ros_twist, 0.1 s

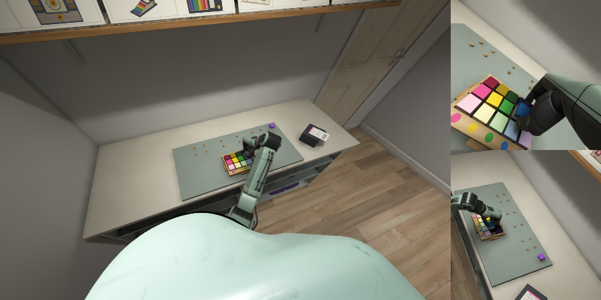R 497 -388 84, 0 0 -100, 99 -14 0, 15, tips 20 32 149, 21 78 150, 8 54 76, -13 51 68. Base. Camera 96 -35 787, 54 -28 -79, -46 -89 0

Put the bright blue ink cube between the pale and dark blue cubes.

twist: {linear: {x: 0.004, y: -0.005, z: -0.016}, angular: {x: -0.05, y: -0.02, z: -0.05}}
gripper: {position: 0.000}
thumb: {thumb_x: 0.000, thumb_y: 0.000, thumb_z: 0.000}
index: {index_x: 0.000, index_y: 0.000, index_z: 0.000}
middle: {middle_x: 0.000, middle_y: 0.000, middle_z: 0.000}
ring: {ring_x: 0.000, ring_y: 0.000, ring_z: 0.000}
cmd_vel: {linear: {x: 0.000, y: 0.000}, angular: {z: 0.00}}
